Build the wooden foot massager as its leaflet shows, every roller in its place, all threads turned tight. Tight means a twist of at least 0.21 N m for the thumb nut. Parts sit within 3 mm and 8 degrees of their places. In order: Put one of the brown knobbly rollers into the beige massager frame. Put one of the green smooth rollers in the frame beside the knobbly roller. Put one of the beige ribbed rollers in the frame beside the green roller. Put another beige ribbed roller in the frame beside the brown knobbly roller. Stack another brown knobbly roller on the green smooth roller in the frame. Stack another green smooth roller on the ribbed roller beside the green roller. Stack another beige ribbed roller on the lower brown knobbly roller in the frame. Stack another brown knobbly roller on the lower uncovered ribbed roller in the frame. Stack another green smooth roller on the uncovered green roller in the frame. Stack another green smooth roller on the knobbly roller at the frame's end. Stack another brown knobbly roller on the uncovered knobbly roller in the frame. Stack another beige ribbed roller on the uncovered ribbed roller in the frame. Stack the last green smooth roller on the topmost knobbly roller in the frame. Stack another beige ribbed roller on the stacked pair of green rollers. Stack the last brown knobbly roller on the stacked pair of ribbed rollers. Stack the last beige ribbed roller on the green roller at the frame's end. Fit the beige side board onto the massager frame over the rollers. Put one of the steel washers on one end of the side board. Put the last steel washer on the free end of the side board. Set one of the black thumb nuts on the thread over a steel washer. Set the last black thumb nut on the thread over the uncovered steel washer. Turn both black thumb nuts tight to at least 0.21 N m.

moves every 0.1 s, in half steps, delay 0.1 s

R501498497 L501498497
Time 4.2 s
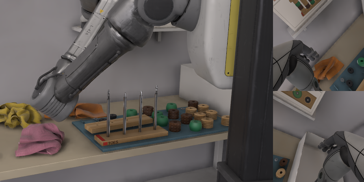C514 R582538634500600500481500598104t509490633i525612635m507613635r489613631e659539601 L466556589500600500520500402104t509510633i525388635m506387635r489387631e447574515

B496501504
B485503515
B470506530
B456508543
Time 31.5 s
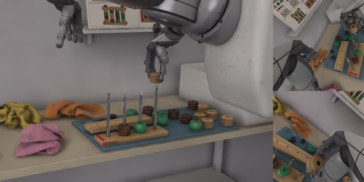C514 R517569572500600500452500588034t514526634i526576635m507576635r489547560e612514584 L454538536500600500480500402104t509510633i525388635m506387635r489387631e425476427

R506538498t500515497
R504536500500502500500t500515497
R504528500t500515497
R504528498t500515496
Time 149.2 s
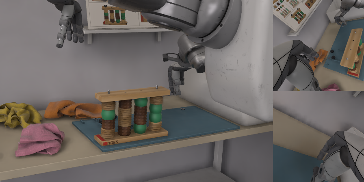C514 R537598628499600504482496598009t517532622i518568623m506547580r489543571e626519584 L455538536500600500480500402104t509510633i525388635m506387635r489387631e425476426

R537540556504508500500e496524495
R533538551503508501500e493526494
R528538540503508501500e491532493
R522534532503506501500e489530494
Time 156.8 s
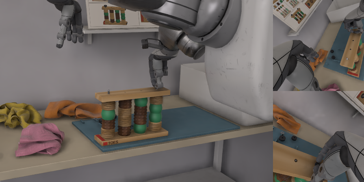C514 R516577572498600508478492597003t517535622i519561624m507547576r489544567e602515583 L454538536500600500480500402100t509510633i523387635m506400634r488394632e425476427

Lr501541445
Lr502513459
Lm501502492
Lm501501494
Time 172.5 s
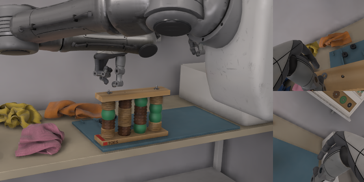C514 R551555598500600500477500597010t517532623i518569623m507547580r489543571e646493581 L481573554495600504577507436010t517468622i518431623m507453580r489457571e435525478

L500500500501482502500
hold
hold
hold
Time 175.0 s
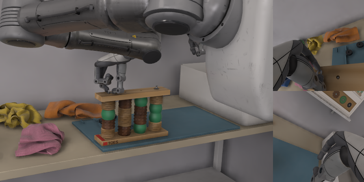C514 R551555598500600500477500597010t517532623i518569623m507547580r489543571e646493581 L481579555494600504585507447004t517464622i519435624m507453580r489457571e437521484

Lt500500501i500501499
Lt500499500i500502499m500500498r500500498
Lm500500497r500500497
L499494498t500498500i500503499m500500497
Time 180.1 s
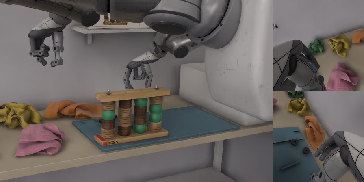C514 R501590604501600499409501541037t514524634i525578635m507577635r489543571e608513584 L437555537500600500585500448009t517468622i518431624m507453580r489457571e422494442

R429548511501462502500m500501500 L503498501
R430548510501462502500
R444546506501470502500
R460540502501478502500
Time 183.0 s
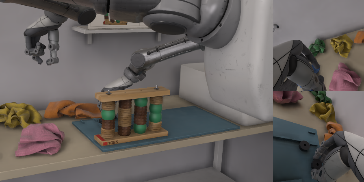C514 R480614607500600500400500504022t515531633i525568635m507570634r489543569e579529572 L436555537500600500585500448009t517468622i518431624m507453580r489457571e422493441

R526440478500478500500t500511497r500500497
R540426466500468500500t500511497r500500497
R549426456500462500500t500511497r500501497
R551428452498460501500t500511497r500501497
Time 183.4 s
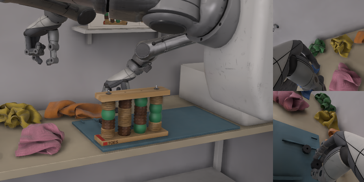C514 R485605603501600500400501491022t515531633i525568635m507570635r489543565e586522577 L435555537500600500585500448009t517468622i518431624m507453580r489457571e422493441

R551430452498458501500t500511497
R550432453497458499500t500511497r500501498e537470515
R550432453497458499500t500511497e531468513
R551432450497458499500t500511497r500502499
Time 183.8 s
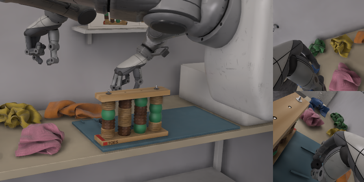C514 R495591594500600501407500463022t515531633i525568635m507570635r489545561e598515582 L436555537500600500585500448009t517468622i518431624m507453580r489457571e422493441

R551432452497458499500t500511497
R553432451497458499500t500511497
R553434451497458499500t500511497
R554438449499458498500t500511497e521470504
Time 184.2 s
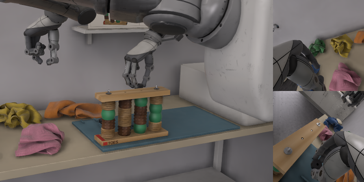C514 R505577584500600501422500437022t515531633i525568635m507570635r489547560e606509584 L436555537500600500585500448009t517468622i518431624m507453580r489457571e422493441

R554444449499460498500t500511497
R550460453497466499500t500511497
R541478463497476499500t500511497
R526492478t500511497
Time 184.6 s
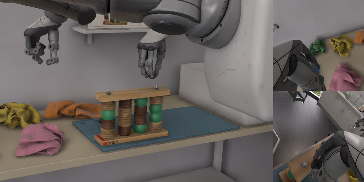C514 R515567574500600501442501419022t515531633i525568635m507570635r489547560e612503585 L436555537500600500585500448009t517468622i518431624m507453580r489457571e422493441

R511496491499496498500t500511497
Rt500511497
Rt500511497
Rt500511497
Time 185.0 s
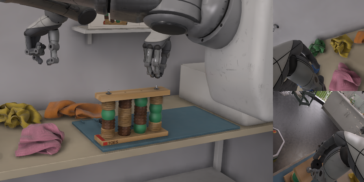C514 R518566572500600500446501416022t515531633i525568635m507570635r489547560e614503585 L436555537500600500585500448009t517468622i518431624m507453580r489457571e422493441

Rt500511497
Rt500511497
R502500499t500511497
Rt500511497
Rt500511497
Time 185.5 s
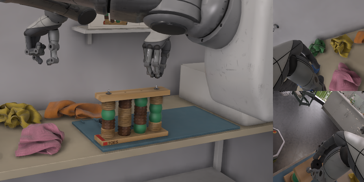C514 R518566572501600500446500416022t515531633i525568635m507570635r489547560e614503585 L436555537500600500585500448009t517468622i518431624m507453580r489457571e422493441

Rt500511497
Rt500511497
R504508498t500511497
R502524499t500511497
R501532497t500511497
R502524499t500511497
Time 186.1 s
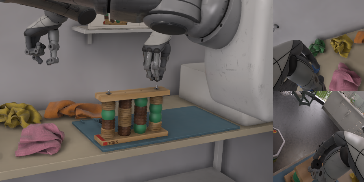C514 R518570572501600500446500416022t515531633i525568635m507570635r489547560e613504585 L436555537500600500585500448009t517468622i518431624m507453580r489457571e422493441

R504516498t500511497
R504514498t499511497e496506500
R504512498t499511497e496504500
Rt499511497
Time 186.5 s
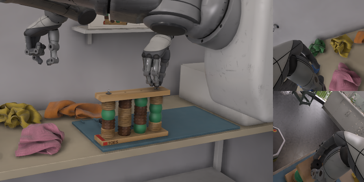C514 R518574572501600500446501416022t515531633i525568635m507570635r489547560e613507585 L436555537500600500585500448009t517468622i518431624m507453580r489457571e422494441

Rt499512497
Rt499512497
Rt499512497
Rt499512497 Lt500501501i500498501m500500501
Rt499512497 Lt498507507i499489508m499499512
Rt499512497 Lt495522512i502474512m498486535
Rt499512497 Lt493535510i506465508m497457549
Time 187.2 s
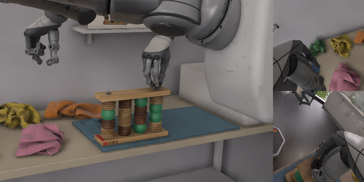C514 R518574572500600500446500416022t515531633i525568635m507570635r489547560e613507585 L436555537500600500585500448013t516470624i517427627m507454584r489457571e422494441

Rt499512497 Lt494532504i505473502m500438539
Rt499512497 Li505488500m502455517
Rt499512497 Lt499509498i503494499m502475502
Rt499512497
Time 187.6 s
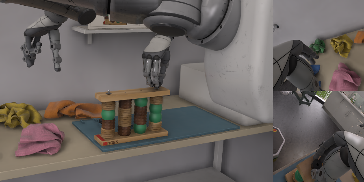C514 R518574572500600500446500416022t515531633i525568635m507570635r489547560e613507585 L436555537500600500585500448097t509506634i523391636m506396636r489457571e422494441

Rt499512497
Rt499512497 L507504506500508500500t501494500i501502500m500506500
Rt499512497 L516514517500522500500t501491501i501506500m500510500
Rt499512497 L522524527500532500500t502489500i500508500m500512500
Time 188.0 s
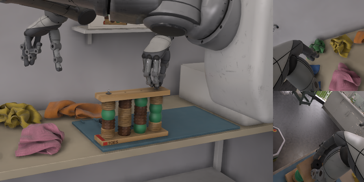C514 R518574572500600500446500416022t515531633i525568635m507570635r489547560e613507585 L436555537500600500584500446102t509508633i525390635m506390635r489457571e422494441

Rt499512497 L526530535500538500500t502490500i500508499m500511500
Rt499512497 L526532537500540500500t502490500i500508499m500511500e500518520
Rt499512497 L528532536500540500500t502490500i500509500m500511500e500516522
Rt499512497 L528532536502540499500t502490500i500509500m500511500
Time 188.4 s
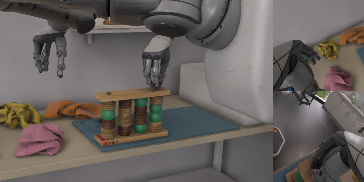C514 R518574572501600500446500416022t515531633i525568635m507570635r489547560e613507585 L440561544500600499568499426075t511494634i526401635m506405635r489457571e422498444

Rt499512497 L528532536502540499500t502489500i500510500m500511500
Rt499512497 L526532537502540499500t502489500i500510500m500505500
Rt499512497i499496499 L526532537502540499500t500497500i500511500m500505500
Rt499512497 L526532537502540499500t500498500i500505500
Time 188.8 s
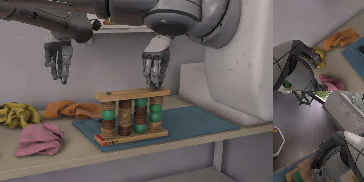C514 R518574572500600500446500416022t515531633i525568635m507570635r489547560e613506585 L446568552500600499544499410049t513481634i526414635m506418635r489457571e422501448

Rt499512497 L526532537500540500500t500502500i500501500m501500500
Rt499512497 L526532537500540500500t501490499i500504499m500504499r500500499
Rt499512497 L528530536502540499500t500500501i500502500m500501500r500500501e508508540
Rt499512497 L526530537502540499500t500499500r500500501
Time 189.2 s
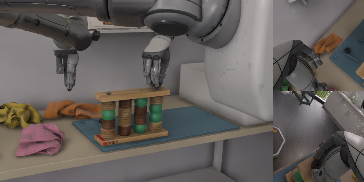C514 R518574572501600500446500416022t515531633i525568635m507570635r489547560e613506585 L451575560500600499516499401042t514478634i526420635m507421635r489457571e423505454

Rt499512497 L526530537502540499500
Rt499512497 L528532536502540499500
Rt499512497 L526530537502540499500
Rt499512497i500496499 L526528537500540500500
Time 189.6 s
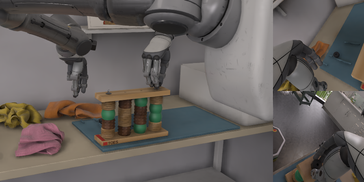C514 R518574572500600500446500416022t515531633i525568635m507570635r489547560e613506585 L456583568500600499487499401040t514477634i526421635m507421635r489457572e425506462

Rt499512497 L526530537501540502500
Rt499512497 L526532537501540502500
Rt499512497 L526530537500540500500
Rt499512497 L526530537500540500500
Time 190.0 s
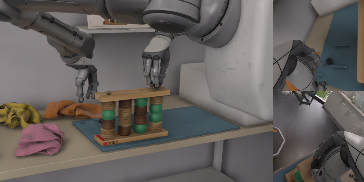C514 R518574572500600500446500416022t515531633i526568635m507570635r489547560e613506585 L461590576500600499459499409040t514477634i526421635m507421635r489457572e430505474

Rt499512497 L528530536501540502500
Rt499512497 L527532534501542502500
Rt499512497 L527532534500542500500
Rt499512497 L528530536500540500500
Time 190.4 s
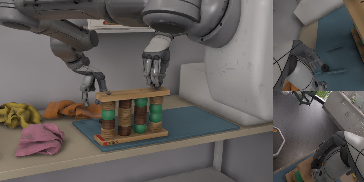C514 R518574572500600500446500416022t515531633i526568635m507570635r489547560e613506585 L466597584499600499435499424040t514477634i526421635m507421635r489457572e437513486

Rt499512497 L526532535500540500500
Rt499512497 L523534529501536502500
Rt499512497 L520534522503530501500
Rt499512497 L514526513503520501500
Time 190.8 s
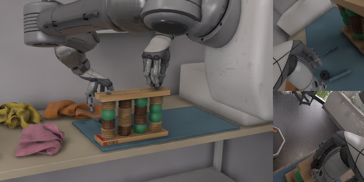C514 R518574572500600500446500416022t515531633i526568635m507570635r489547560e613506585 L471604591500600499416500446040t514477634i526421635m507421635r489457572e448524498

Rt499512497
Rt499512497 L502500499
Rt499511497
Rt499512497
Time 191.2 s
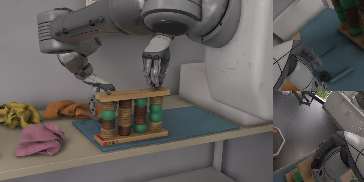C514 R518574572500600500446500416022t515531633i526568635m507570635r489547560e613506585 L472608593500600500411500454040t514477634i526421635m507421635r489457572e454528502

Rt499512497
Rt499512497
Rt499512497 L500496496
Rt499512497
Rt499512497
Rt499512497 L500498496
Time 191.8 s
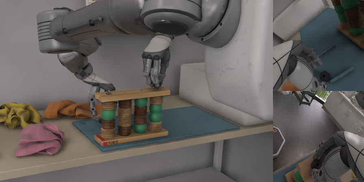C514 R518574572500600500446500416022t515531634i526568635m507570635r489547560e613506585 L472607593500600500412500453040t514477634i526421635m507421635r489457572e453528502

Rt499512497
Rt499512497 L501500497i500502500m500501500
Rt499512497 L504514498t501496500i500505500m500505500
Rt499512497 L504528498t501493500i500508500m500508500
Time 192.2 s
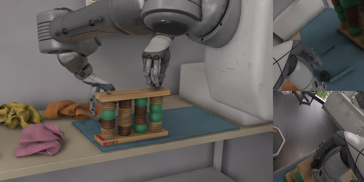C514 R518574572500600500446500416022t515531634i526568635m507570635r489547560e613506585 L472608593500600500412500453039t514477634i526422635m507422635r489457572e453528502

Rt499512497 L504530498t502490500i500510500m500510500
Rt499512497 L501522497500500500500t501491501i500505500m500505500
Rt499512497 L503512497t500501500i500505500m500499500
Rt499512497 Lt500497499i499502499m500501499r500500499
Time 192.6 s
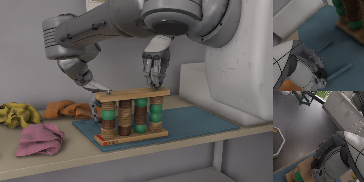C514 R518574572500600500446500416022t515531634i526568635m507570635r489547560e613506585 L472613594500600500412500453024t515470635i526430636m507430635r489457572e457532503

Rt499512497 Lt501491497i499504498m500505498r500500497
Rt499512497 Lt501485496i499506498m500507498
Rt499512497 Lt501487496r500500497
Rt499512497 L502492495t501486496i499507498m500506498r500500497e505492507
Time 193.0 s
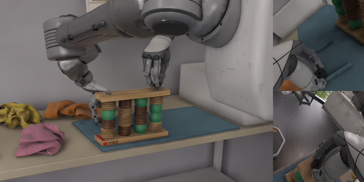C514 R518574572500600500446500416022t515531634i526568635m507570635r489547560e613506585 L472614594500600500412500453022t515470634i526431635m507431635r490457569e457532503

Rt499512497 L504466483500492500500t501487497r500500497
Rt499512497 L505436472500482500500t501487497r500500497
Rt498511497i499495499 L508420453500472500500t501487497r500499497
Rt498511497 L512418441500468500500t501487496r500499497e424420434
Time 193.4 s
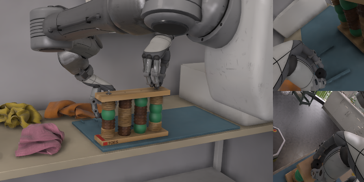C514 R518574572500600500446500416022t515531634i526568635m507570635r489547560e613506585 L473606590499600500416499446022t515470634i526431635m507431635r490457565e450527498

Rt498511497 L514420435500464500500t501487496r500499497
Rt499512497 L514420435499464498500t501487496
Rt499512497 L514422435499464498500t501487497r500499498
Rt499512497 L514422435499464498500t501487497
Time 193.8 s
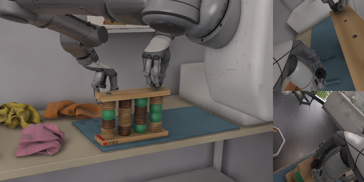C514 R518574572500600500446500416022t515531634i526568635m507570635r489547560e613506585 L475590577499600500432499427022t515469633i526431635m507431635r489455561e435507484

Rt499512497 L516422435499462498500t501487497r499498499
Rt499512497 L517426432499464498500t501487497
Rt499512497 L516428430499464498500t501487497
Rt499512497 L514436431499464498500t501487497
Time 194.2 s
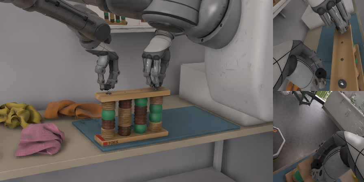C514 R518574572500600500446500416022t515531634i526568635m507570635r489547560e613507585 L478574564499600500453500412022t515470634i526431635m507431635r489453560e428495469

Rt499512497 L513456438499472498500t501487497
Rt499512497 L511476450499482498500t501487496
Rt499512497 L507492471498490501500t501487496
Rt499512497 Lt501487496
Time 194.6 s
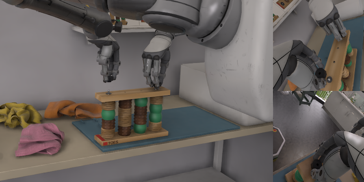C514 R518574572500600500446500416022t515531634i526568635m507570635r489547560e613507585 L480566552500600501470501405022t515470634i526431635m507431635r488453560e424493457

Rt499512497m500495499 Lt501487497
Rt499512497 Lt501487497
Rt499512497 L502498499t501487497
Rt499512496 Lt501487497
Rt499512496 Lt501487497
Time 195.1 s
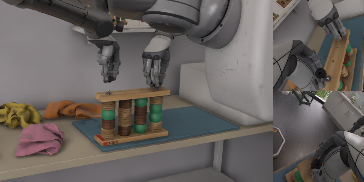C514 R518574572500600500446500416022t515531634i526568635m507570635r489547560e613506585 L480566552500600500471500404022t515470634i526431635m507431635r488453560e424493456

Rt499512496m500495498 L502500499t501487497i499507499
Rt499512497 Lt501487497
Rt499512497 Lt501487496
Rt499512497 Lt501487496i499507498
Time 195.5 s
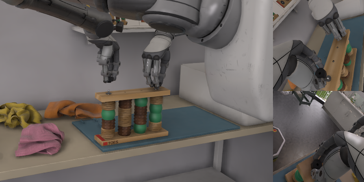C514 R518574572500600500446500416022t515531633i526568635m507570635r489547560e613507585 L480566552500600500471500404022t515470634i526431636m507431635r488453560e424494456

Rt499512497 Lt501487497
Rt499512497 L502508499t501487497
Rt499512497 L504524498t501487497
Rt499512497 L504532498t501486496
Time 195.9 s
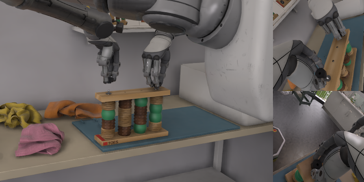C514 R518574572500600500446500416022t515531633i526568635m507570635r489547560e613507585 L480568552500600500470500404022t515470634i526431636m507431635r488453560e424494456

Rt499512497 L502524499t501487496
Rt499512497 L502516499t501487496
Rt499512497 L504514498t501487497
Rt499512497 L504512498t501487497
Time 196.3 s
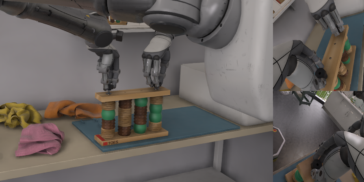C514 R518574572500600500446500416022t515531633i526568635m507570635r489547560e613507585 L480573552500600500471500404022t515469634i526431636m507431635r488453560e424498457

Rt499512497 Lt501487497
Rt499512497 Lt501487497
Rt499512497 Lt501486496
Rt499512497 Lt501486496
R501500497500514500500t499512497 L503498497500516500500t501486496
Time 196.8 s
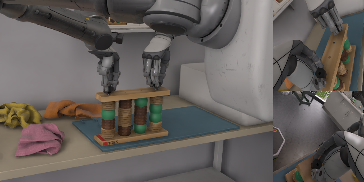C514 R518574572500600500446500416022t515531633i526568635m507570635r489547560e613507585 L480574552500600500471500404022t515470634i526431636m507431635r488453560e424500457

R501500497501542502500t499512497 L503500497500544500500t501487496
R504500498501564502500t499513497 L504500498498566501500t501487497e517422536
R504500498501572502500t499513497 L502498499498570501500t501487497
R502500499501570502500t499512497 L498498501500566500500t501487497e525442550
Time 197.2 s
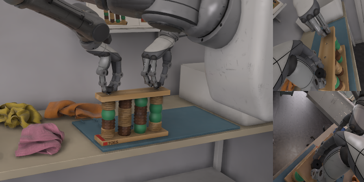C514 R518574572501600500422501437022t515531634i526568635m507570635r489547560e619504585 L480574552500600499441499419022t515469634i526431636m507431635r488453560e425492460

R502500499501566502500t499512496 L499498498500564500500t501487497
R501502497500570500500t498511496m500494498e530520500 L501498497500572500500t501488497
R500502496500580500500t498511497 L501498497498582501500t501488497
R500500496501590502500t498511497 L502498499498590501500t501488497
